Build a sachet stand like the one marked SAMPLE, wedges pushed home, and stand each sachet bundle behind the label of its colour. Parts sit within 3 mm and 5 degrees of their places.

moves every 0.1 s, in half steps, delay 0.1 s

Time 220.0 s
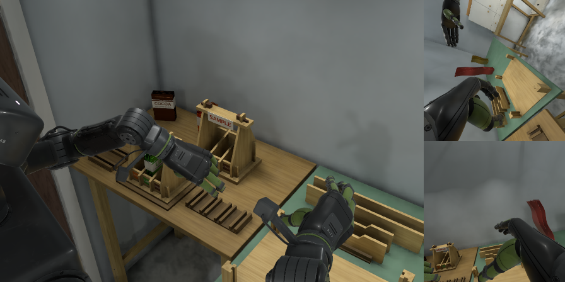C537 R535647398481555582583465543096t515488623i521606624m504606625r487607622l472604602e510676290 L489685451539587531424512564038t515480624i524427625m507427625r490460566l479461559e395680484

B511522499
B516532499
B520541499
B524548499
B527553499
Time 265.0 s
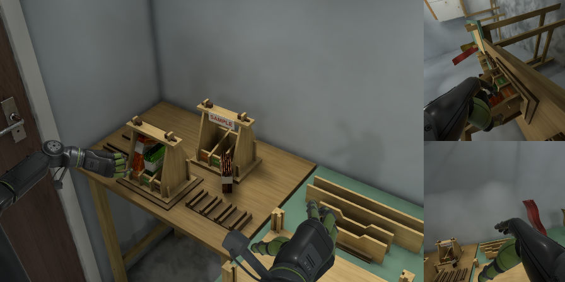C537 R525647384482555582584465542096t515488623i521606624m504606625r487607622l472604602e499677275 L420736535556541572423493564016t515479624i524426626m505471592r490459566l479461560e351699450

L500498500m500500497
Lm500500497
Lm500500497
Lm500499497
Lm500499497
L500498500m500499497
L502498502m500499497
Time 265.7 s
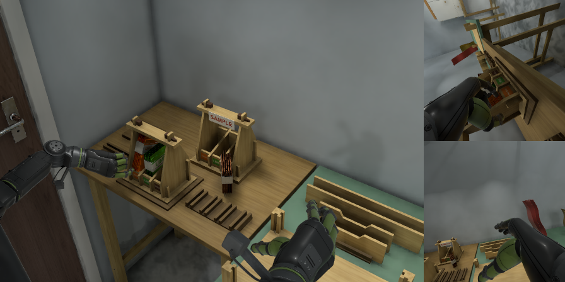C537 R524647383482555582584465542096t515488623i521606624m504606625r487607622l472604602e499677275 L420737536556541572423492564016t515479624i524426626m505470585r490459566l479461560e351699451

L503498503m500499497
L503498505m500499497
L503498505m500499497
L503498505m500499497
L503498505
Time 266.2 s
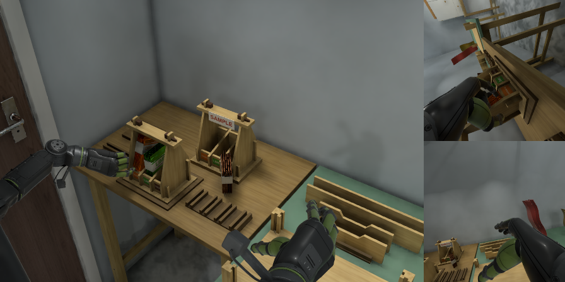C537 R524647383482555582584465542096t515488623i521606624m504606625r487607622l472604602e499677275 L421737537556542572423493564017t515479624i524426626m506469580r490459566l479461560e353699452

L503498505m500499497
hold
Lm500499498
L500496500m500499498
Lm500499498
Lm500498498
Lm500498498
